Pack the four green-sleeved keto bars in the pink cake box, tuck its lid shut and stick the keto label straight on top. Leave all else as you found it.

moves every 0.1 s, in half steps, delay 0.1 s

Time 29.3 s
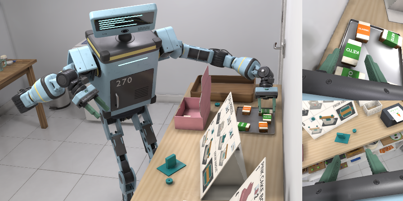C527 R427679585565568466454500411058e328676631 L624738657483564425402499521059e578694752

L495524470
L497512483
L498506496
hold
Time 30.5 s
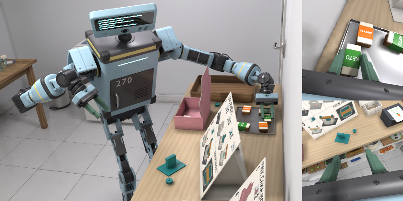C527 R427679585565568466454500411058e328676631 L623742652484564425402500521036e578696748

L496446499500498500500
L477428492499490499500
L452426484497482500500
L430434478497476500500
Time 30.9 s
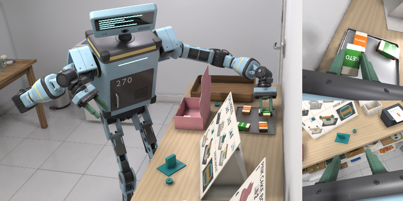C527 R427679585565568466454500411058e328676631 L619730651488564424401500516036e579692752

L420450477497474500500
L429464479496478502500
L449472484497484503500
L473484491
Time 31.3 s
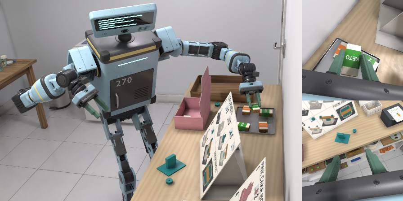C527 R427679585565568466454500411058e328676631 L604720647502563423400501498036e580683762

L490494496499498501500
hold
hold
B499500501
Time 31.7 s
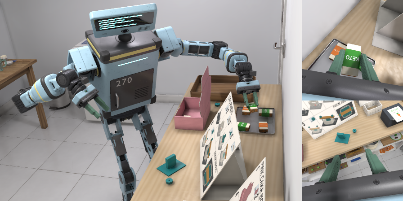C527 R427679585565568466454500411058e328676631 L602719646503563422400500496036e580682763

B492503510
B478507526
B464511542
B456514552
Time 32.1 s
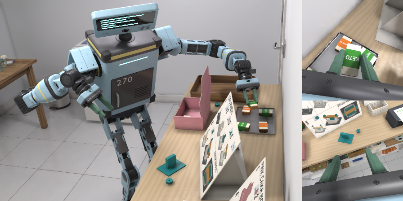C527 R434680590566569470459500409058e331676632 L605720660507564423400500491036e578682772

B456514552
B465511542
B479507526
hold
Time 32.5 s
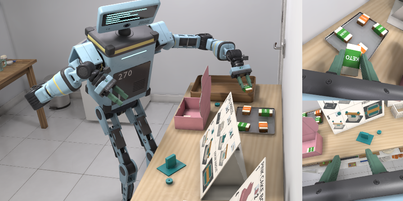C527 R449679611570568479472499404058e342676635 L609719704518563424403500477036e566682811

hold
hold
hold
hold
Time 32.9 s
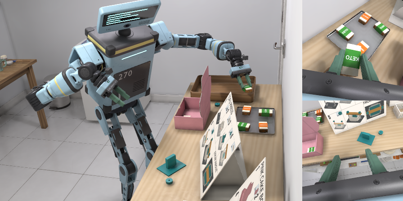C527 R450680609570568480473500404058e343676635 L609719703518563425403500476036e565682814

hold
hold
hold
hold
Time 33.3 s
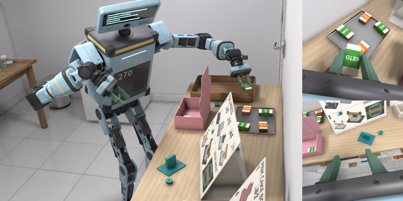C527 R450679610570568480473500404058e343676635 L609719704518563425403500476036e565682814

hold
L489476503508504500500
L478450506518506501500
L468424508526510502500
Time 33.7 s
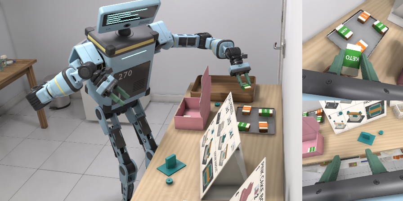C527 R450679610570568480473500404058e343676635 L608715705517566427402501478036e565681814

L458408510531514502500
L449392513537514502500
L445386514541516503500
L432390513538516503500
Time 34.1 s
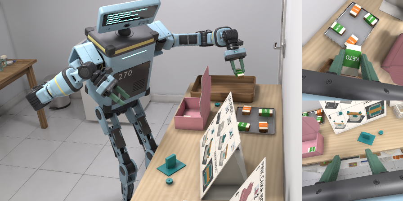C527 R450679610570568480473500404058e343676635 L596691708508585447401503490036e570676804

L414400512531514502500
L393426511517512502500
L376450509504510504500
L369464508499508504500
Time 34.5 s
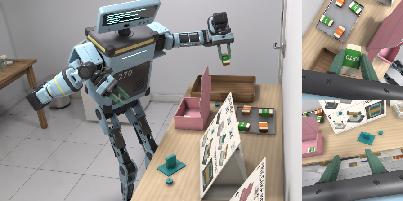C527 R450679610570568480473500404058e343676635 L577676710503591459400503499036e572671795

L364470503499508504500
L367492495499510504500e505492466
L375522483502512504500e505502457
L402564470506516503500
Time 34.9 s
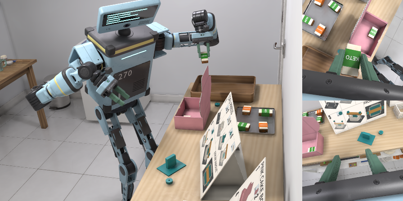C527 R450679610570568480473500404058e343676635 L549672710500591458400502505036e573669791

L431598456509520503500
L446616449511520503500
L452616449511520500500
L458604454508518500500
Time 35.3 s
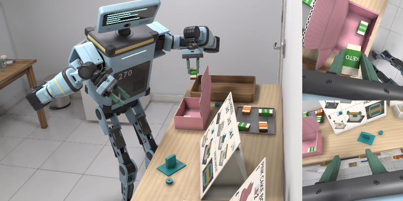C527 R450679610570568480473500404058e343675635 L533696699494594467402501521036e572681776

L462590461506516500500
L471570470506512500500
L481550479504508498500
L490524490
